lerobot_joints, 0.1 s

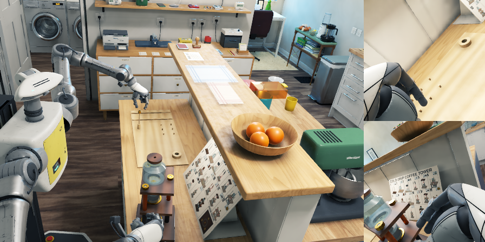R joints 20 69 3 88 -53 78 -169, 524 -359 1091, -29 82 -50, 94 33 0, 19, tips 16 33 134, 25 69 135, 6 68 135, -11 69 131. L joints 81 131 -97 121 108 -36 -9, 396 623 969, 0 -1 -100, -99 14 0, 19, tips 15 -26 134, 16 -75 135, 7 -47 80, -11 -44 72. Torso joints 640. Base. Camera 591 -1080 1888, 3 86 -50, 100 1 8
{"right_j1.pos": 20.4, "right_j2.pos": 69.0, "right_j3.pos": 2.9, "right_j4.pos": 87.7, "right_j5.pos": -52.6, "right_j6.pos": 77.7, "right_j7.pos": -169.0, "right_grip.pos": 18, "right_thumb_x.pos": 15.7, "right_thumb_y.pos": 33.0, "right_thumb_z.pos": 134.1, "right_index_x.pos": 24.8, "right_index_y.pos": 68.6, "right_index_z.pos": 135.5, "right_middle_x.pos": 6.5, "right_middle_y.pos": 68.2, "right_middle_z.pos": 134.9, "right_ring_x.pos": -11.3, "right_ring_y.pos": 69.3, "right_ring_z.pos": 131.4, "left_j1.pos": 81.3, "left_j2.pos": 130.9, "left_j3.pos": -97.4, "left_j4.pos": 121.1, "left_j5.pos": 108.5, "left_j6.pos": -36.4, "left_j7.pos": -8.7, "left_grip.pos": 19, "left_thumb_x.pos": 14.5, "left_thumb_y.pos": -25.7, "left_thumb_z.pos": 133.8, "left_index_x.pos": 16.1, "left_index_y.pos": -75.3, "left_index_z.pos": 135.2, "left_middle_x.pos": 7.0, "left_middle_y.pos": -47.0, "left_middle_z.pos": 80.3, "left_ring_x.pos": -10.7, "left_ring_y.pos": -43.5, "left_ring_z.pos": 71.8, "t1.pos": 639.7, "forward.pos": 0.0, "left.pos": 0.0, "turn_left.pos": 0.0}

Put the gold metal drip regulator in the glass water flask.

{"right_j1.pos": 20.5, "right_j2.pos": 68.9, "right_j3.pos": 2.8, "right_j4.pos": 87.6, "right_j5.pos": -52.7, "right_j6.pos": 77.7, "right_j7.pos": -169.0, "right_grip.pos": 19, "right_thumb_x.pos": 16.0, "right_thumb_y.pos": 32.8, "right_thumb_z.pos": 134.2, "right_index_x.pos": 24.6, "right_index_y.pos": 68.5, "right_index_z.pos": 135.7, "right_middle_x.pos": 6.5, "right_middle_y.pos": 68.4, "right_middle_z.pos": 135.0, "right_ring_x.pos": -11.3, "right_ring_y.pos": 69.4, "right_ring_z.pos": 131.4, "left_j1.pos": 81.1, "left_j2.pos": 131.6, "left_j3.pos": -98.5, "left_j4.pos": 120.5, "left_j5.pos": 109.3, "left_j6.pos": -36.0, "left_j7.pos": -10.8, "left_grip.pos": 19, "left_thumb_x.pos": 14.5, "left_thumb_y.pos": -26.4, "left_thumb_z.pos": 133.7, "left_index_x.pos": 15.7, "left_index_y.pos": -75.4, "left_index_z.pos": 135.1, "left_middle_x.pos": 6.9, "left_middle_y.pos": -47.0, "left_middle_z.pos": 80.4, "left_ring_x.pos": -10.7, "left_ring_y.pos": -43.6, "left_ring_z.pos": 71.9, "t1.pos": 639.8, "forward.pos": 0.0, "left.pos": 0.0, "turn_left.pos": 0.0}
